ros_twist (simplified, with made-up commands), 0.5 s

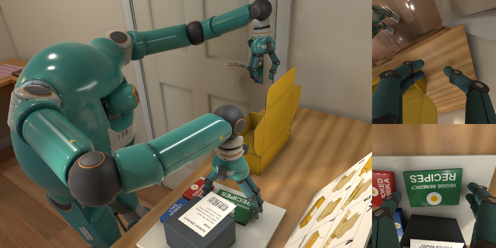R 504 -202 917, 1 0 -100, 94 -33 1, 124, tips 0 -71 146, 12 70 147, -12 70 147. L 561 320 1035, 9 -10 -99, 80 59 1, 36, tips 0 27 146, 12 -26 147, -12 -26 146. Base. Camera 589 -790 1503, -26 82 -51, 97 24 -9

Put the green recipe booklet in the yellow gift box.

right_twist: {linear: {x: 0.006, y: 0.001, z: -0.012}, angular: {x: 0.00, y: 0.00, z: 0.00}}
right_gripper: {position: 0.124}
right_thumb: {thumb_x: 0.000, thumb_y: 0.000, thumb_z: 0.000}
right_index: {index_x: 0.000, index_y: 0.000, index_z: 0.000}
right_middle: {middle_x: 0.000, middle_y: 0.000, middle_z: 0.000}
left_twist: {linear: {x: 0.000, y: 0.000, z: 0.000}, angular: {x: 0.00, y: 0.00, z: 0.00}}
left_gripper: {position: 0.036}
left_thumb: {thumb_x: 0.000, thumb_y: 0.000, thumb_z: 0.000}
left_index: {index_x: 0.000, index_y: 0.000, index_z: 0.000}
left_middle: {middle_x: 0.000, middle_y: 0.000, middle_z: 0.000}
cmd_vel: {linear: {x: 0.000, y: 0.000}, angular: {z: 0.000}}
